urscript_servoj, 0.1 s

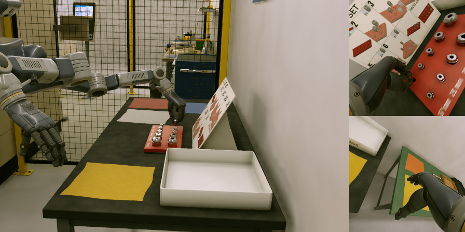R joints -19 106 69 122 -77 -98 -85, 360 -393 213, 0 0 -100, 96 -28 0, 96, tips 15 -12 123, 21 106 124, 4 106 125, -13 107 122, -28 104 102. L joints 46 78 -52 27 80 -72 -55, 645 480 58, 0 0 -100, -90 44 0, 6, tips 15 -34 124, 24 -57 126, 6 -54 125, -10 -43 56, -22 -42 51. Torso joints 536. Base. Camera 721 -1202 554, -5 96 -27, 100 6 2
servoj([-0.3325, 1.8449, 1.1964, 2.1213, -1.3447, -1.7076, -1.4885]) # right
rq_move(0) # right
set_thumb([0.015, -0.012, 0.123]) # right
set_index([0.021, 0.106, 0.124]) # right
set_middle([0.004, 0.106, 0.125]) # right
set_ring([-0.013, 0.107, 0.122]) # right
set_little([-0.028, 0.104, 0.102]) # right
servoj([0.8032, 1.3545, -0.9029, 0.4657, 1.3999, -1.2545, -0.9654]) # left
rq_move(239) # left
set_thumb([0.015, -0.034, 0.124]) # left
set_index([0.024, -0.057, 0.126]) # left
set_middle([0.006, -0.054, 0.125]) # left
set_ring([-0.010, -0.043, 0.056]) # left
set_little([-0.022, -0.042, 0.051]) # left
set_torso([0.536])
set_base([0.000, 0.000, 0.0000])

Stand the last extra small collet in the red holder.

servoj([0.8015, 1.3510, -0.9023, 0.4618, 1.3976, -1.2480, -0.9694]) # left
rq_move(255) # left
set_thumb([0.016, -0.044, 0.121]) # left
set_index([0.022, -0.048, 0.123]) # left
set_middle([0.006, -0.051, 0.124]) # left
set_ring([-0.011, -0.042, 0.056]) # left
